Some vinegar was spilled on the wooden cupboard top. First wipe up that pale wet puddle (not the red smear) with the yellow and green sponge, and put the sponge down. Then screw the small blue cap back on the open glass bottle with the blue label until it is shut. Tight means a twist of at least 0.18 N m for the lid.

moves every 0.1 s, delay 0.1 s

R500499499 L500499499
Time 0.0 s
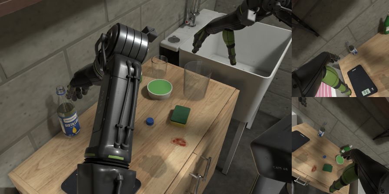C542 R552603411500600499417501556096t515488623i521606624m504606625r487607622l472604602e636594406 L476606365500600500582500443096t515512623i521394624m504394625r487393622l472396602e491595283

R500497499 L500497499
R500491499e500491500 L499491499e500492500
R499483498e500483500 L499483499e499483499
R499476498e499477500 L499476499e500478500
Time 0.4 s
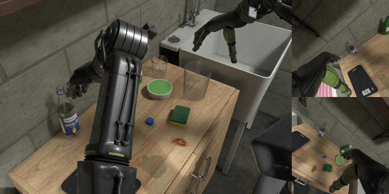C542 R552599411500600499417501556096t515488623i521606624m504606625r487607622l472604602e636591406 L476602365500600500582501443096t515512623i521394624m504394625r487393622l472396602e491591283

R499472499e498476498 L500473498e502477502
R500475499e499478499 L500475498e501478501
R500478499e500479500 L500478499e500479500
R500478499e500479500 L500479499e500479500
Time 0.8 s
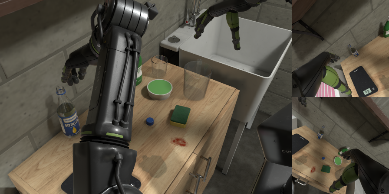C542 R552589411500600499417501556096t515488623i521606624m504606625r487607622l472604602e636581406 L476591365500600500582501443096t515512623i521394624m504394625r487393622l472396602e492582284

R500478499e500479500 L500479499e500479500
R500479498e500480500 L500479499e500479499
R500483498e502481501 L499483499e498481498
R499490498e502487502 L500490498e497487497
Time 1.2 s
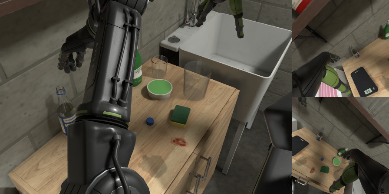C542 R552580411500600499417501556096t515488623i521606624m504606625r487607622l472604602e636572406 L476583365500600500582500443096t515512623i521394624m504394625r487393622l472396602e492573284

hold
R500499499
hold
L500498499
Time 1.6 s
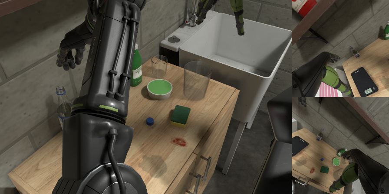C542 R552580411500600499417501556096t515488623i521606624m504606625r487607622l472604602e636571406 L476582365500600500582500443096t515512623i521394624m504394625r487393622l472396602e491571283

hold
hold
Ri501500500r500489501l500498501
Ri502500500m501500500r500458494l502476507
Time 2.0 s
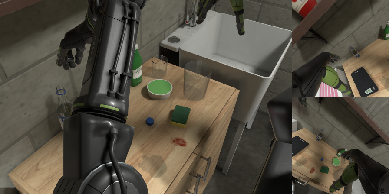C542 R552580411500600499417501556096t515488623i521606624m504606625r487604622l472604603e636571406 L476582365500600500582500443096t515512623i521394624m504394625r487393622l472396602e491571283

Ri502500500m502500500r502437467l506446496
Rm502500500r503451448l507440468
Rl505463455
Rl501490466
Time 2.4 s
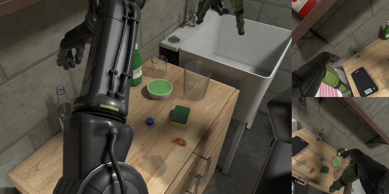C542 R552580411500600499417501556096t515488623i523606624m506606625r490540574l479538576e636571406 L476582365500600500582500443096t515512623i521394624m504394625r487393622l472396602e491571283

Rl500500486
Rr500500498l500502495
R501499500r500501496l500501497
R504501504500501500500
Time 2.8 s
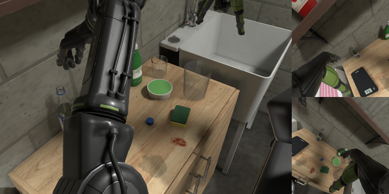C542 R552580411500600499417501556096t515488623i523606624m506606625r490540569l479539561e636571406 L476582365500600500582500443096t515512623i521394624m504394625r487393622l472396602e491571283

R509504512500503501500r500500498
R515508522500505502500r500500499
R521512530500506502500e518519508
R525518535499506502500e521524509
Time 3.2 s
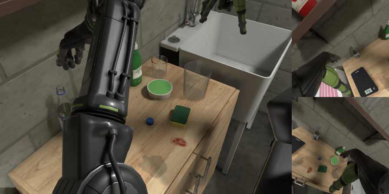C542 R558584420498600499421499561096t515488623i523606624m506606625r490540566l478539560e642577409 L476582365500600500582500443096t515512623i521394624m504394625r487393622l472396602e491571283

R527525538499506501500e522531513
R527534539498506501500e521538516
R523542537497505501500e518544517
R517548534497502500500e513548518
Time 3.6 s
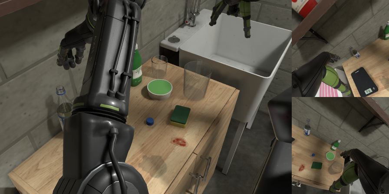C542 R569598437495600495426499567096t515488623i523606624m506606625r490540566l478539560e651593416 L476582365500600500582501443096t515512623i521394624m504394625r487393622l472396602e491571283

R510553528498500499500e507550519
R501556520498497498500e500551520
R490556512498494498500e493551520
R481554505499492498500e485549521
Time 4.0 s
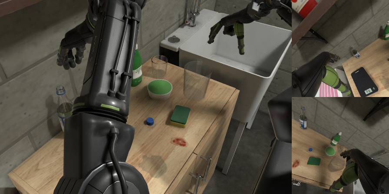C542 R569622447497600491423503564096t515488623i523606624m506606625r490540566l478539560e651616425 L476582365500600500582501443096t515512623i521394624m504394625r487393622l472396602e491571283

R473549497500490498500e480547518
R467542490502488499500e474541517
R465535484503487499500e470537515
R465527481504487500500e470530512
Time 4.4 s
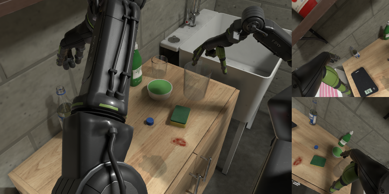C542 R556642444500600493413504550096t515488623i523606624m506606625r490540566l478539560e640634432 L476582365500600500583500443096t515512623i521394624m504394625r487393622l472396602e491571283

R467520480504488500500e471523510
R471514480504490500500e473517508
R477509482504492501500e479512505
R484505487503494501500e486508503
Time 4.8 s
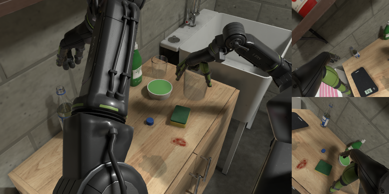C542 R544649436500600499407501536096t515488623i523606624m506606625r490540566l478539560e628643436 L476582365500600500582500443096t515512623i521394624m504394625r487393622l472396602e491571283

R491502492501496500500e493504502
R497501495500498500500e497502500
R500499498
hold
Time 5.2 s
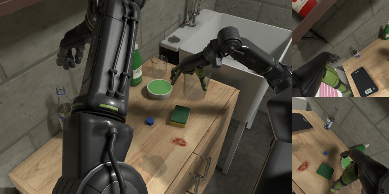C542 R541650434500600500405500532096t515488623i523606624m506606625r490540566l478539560e626644436 L476582365500600500582501443096t515512623i521394624m504394625r487393622l472396602e491571283

L500500498
hold
hold
R500498498
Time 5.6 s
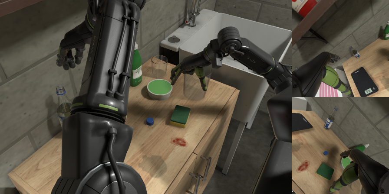C542 R541650434500600500405500532096t515488623i523606624m506606625r490540566l478539560e626644436 L476582365500600500582500443096t515512623i521394624m504394625r487393622l472396602e491571283

R501497497
hold
hold
hold
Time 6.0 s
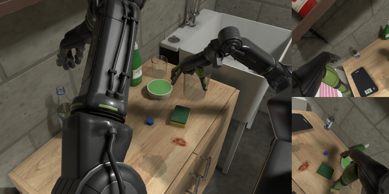C542 R541650434500600500405500532096t515488623i523606624m506606625r490540566l478539560e626644436 L476582365500600500582500443096t515512623i521394624m504394625r487393622l472396602e491571283

R498513501t500510501i500492501m500489500
R495529502t500512501m500488500
R494540503501500500500t500507501i500493501m500490500
R493545504t500504500i501495500
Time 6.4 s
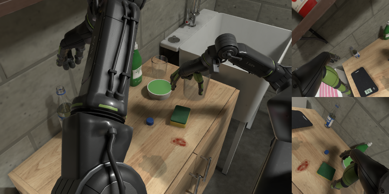C542 R540661435500600500405500533083t515498624i523597625m506595625r490540566l478539560e630646434 L476582365500600500582500443096t515512623i521394624m504394625r487393622l472396602e491571283

R493547503t500504500i500498500l501500499
R495547502t500512501i500495501m500496500r500500498l501500498
R497544501t500503500i500498500m500498500r500500499l501500500
R499539500t500497500i500499500m500501500r500500501
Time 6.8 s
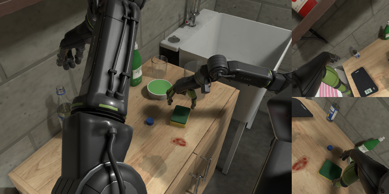C542 R537681437500600500405500533070t515506625i523592626m506591625r490540565l479539559e634650432 L476582365500600500582500443096t515512623i521394624m504394625r487393622l472396602e491571283

R500531499i500501499r500500501l500500501
R500523499
R500512498
R500503498
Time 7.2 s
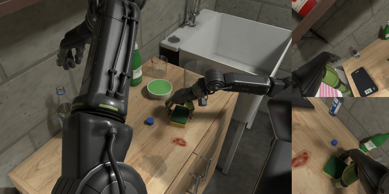C542 R537692437500600500405500533077t515501625i523593625m506593625r490540566l479539560e636653430 L476582365500600500582500443096t515512623i521394624m504394625r487393622l472396602e491571283

hold
hold
Rt500510500i500487500m500488500
hold
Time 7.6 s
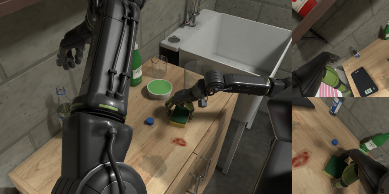C542 R537692436500600500405500533072t515503625i523590625m506591626r490540566l479539560e636653430 L476582365500600500582500443096t515512623i521394624m504394625r487393622l472396602e491571283

Rt500510500i500488500m500488500
Rt500509500i500489500m500488500
Rt500510500i500495500m500495500
Rt500499500i500495500m500494500
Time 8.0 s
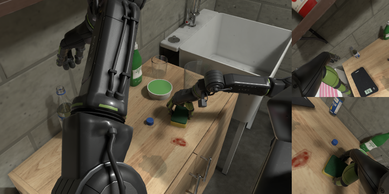C542 R537692436500600500406500533052t515510625i524577626m506578626r490540566l479539560e636653430 L476582365500600500582500443096t515512623i521394624m504394625r487393622l472396602e491571283

Rt500502500i500497500m500497499
Rt501509499i499494499m500493498r500500498l500500498
Rt501518498i499492498m500491497r500500497
Rt501519498i499491499m500491498r500500497l501500497
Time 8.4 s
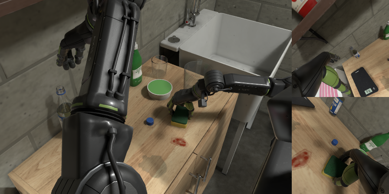C542 R537692436500600500406500533047t515512624i523574625m506574625r490540564l479539558e636653430 L476582365500600500582500443096t515512623i521394624m504394625r487393622l472396602e491571283

R500490499t501518498i500490499m500490498r500500497
R500475499t501516498i500490499m500490498r500500497l501501497
R495466493t501516497i500490498m500490498r500500497
R487466481500502500500t500514497r500500497l500500498
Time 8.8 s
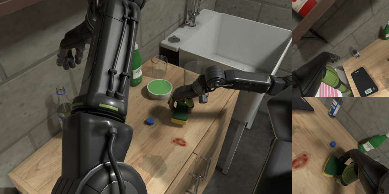C542 R536684436500600500405500533034t516519624i524568625m507569624r490540561l479540555e634652431 L476582365500600500582500443096t515512623i521394624m504394625r487393622l472396602e491571283

R478475470500504500500t500510498i499493499m499493499r500500497l500500498
R471487463501505500500t500506500i499495500m499495500l500500498e449528503
R468496460500506499500t500504500i500496500m500496500r499501498l500501498e444527500
R468498459500506500500r499502499l500501499e443521497
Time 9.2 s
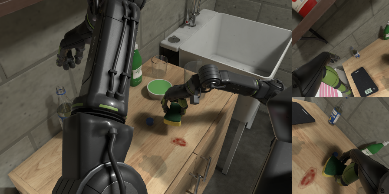C542 R525677421500600500408500540035t515517625i524568626m506568626r490540558l479540552e613661432 L476583365500600500582500443096t515512623i521394624m504394625r487393622l472396602e491571283

R469498458501506500500t500506499r500502501l500501501e443516493
R469499458500506500500t500505500r500500502l500500502e444507493
R468498459500506500500i499497500r500499503l500499503e448493496
R469499459500506500500t501506500m499496499r500499503l500499503e450483497
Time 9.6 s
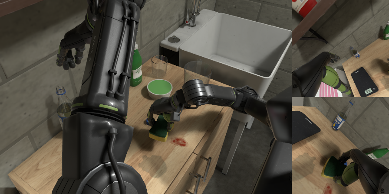C542 R512677403500600500412500548039t514514625i524568626m507568626r490541560l478540554e589664430 L476582365500600500582500443096t515512623i521394624m504394625r487393622l472396602e491571283

R470501461500506501500t501507499r500500503e453478495
R472506464500506501500r500500503l501499502e458479493
R479514472500504500500t500507499e471482495
R488523483500502500500m500497499l501500502e487487499
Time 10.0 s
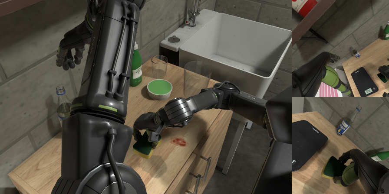C542 R500680388501600501416500555041t515513625i524568626m506568626r490541563l479539557e572655427 L476582365500600500582500443096t515512623i521394624m504394625r487393622l472396602e491571283

R495527492r500500501l500500501e498492502
R499527498i500497499e503499502
R501520500e505504501
R502509499r500500501
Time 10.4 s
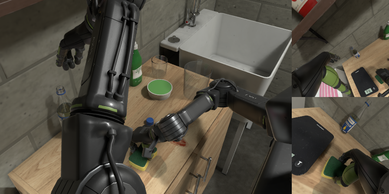C542 R499692386501600500417500555041t515512625i524569626m506569626r490541564l479539558e572654428 L476582365500600500582500443096t515512623i521394624m504394625r487393622l472396602e491571283

Rl500500501
hold
hold
hold
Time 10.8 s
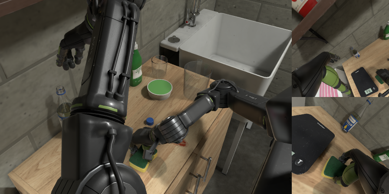C542 R499692386500600500417500555041t515512625i524569626m506569626r490541565l478539559e572654428 L476582365500600500582500443096t515512623i521394624m504394625r487393622l472396602e491571283

hold
R501500500
hold
hold
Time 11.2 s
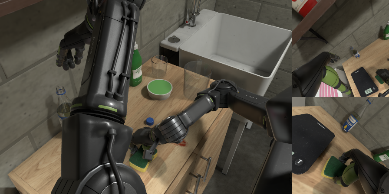C542 R499692386500600500417500555041t515512625i524569626m506569626r490541565l478539559e573654428 L476582365500600500582500443096t515512623i521394624m504394625r487393622l472396602e491571283

hold
R505500496
R514500490500501500500
R520500485
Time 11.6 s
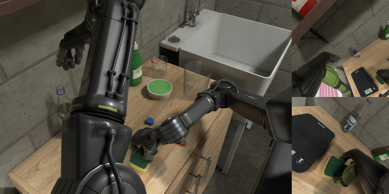C542 R500692385500600500417500556041t515513625i524569626m506569626r490541565l478539559e573655428 L476582365500600500582500443096t515512623i521394624m504394625r487393622l472396602e491571283

R522500484
R522501484
R522501484
R522500487500500500500
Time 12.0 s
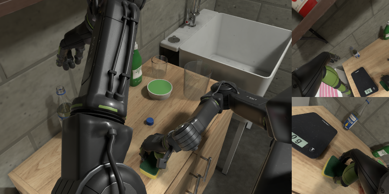C542 R511693378500600500417500556041t515513624i524569626m506569626r490541565l478539559e574657427 L476582365500600500582500443096t515512623i521394624m504394625r487393622l472396602e491571283

R523500493
R516501502
R504501512
R492500518t500507500
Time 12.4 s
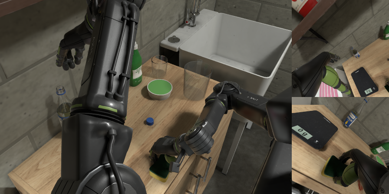C542 R517693379500600500417500556041t515512624i524569626m506569626r490541565l478539559e578657429 L476582365500600500582500443096t515512623i521394624m504394625r487393622l472396602e491571283

R483500519
R478500517
R478500515
R478499514t501510499i500497499m500496499
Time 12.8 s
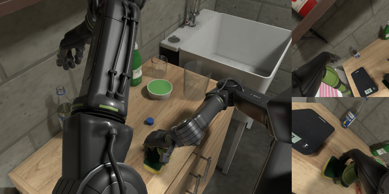C542 R509693386501600500417500556042t514511625i524568626m506568626r490541565l478539559e579654430 L476582365500600500582500443096t515512623i521394624m504394625r487393622l472396602e491571283

R477499513r500500499l501500499
R485500505i500497499
R499500492r500500498
R511499484r500500499l500500499
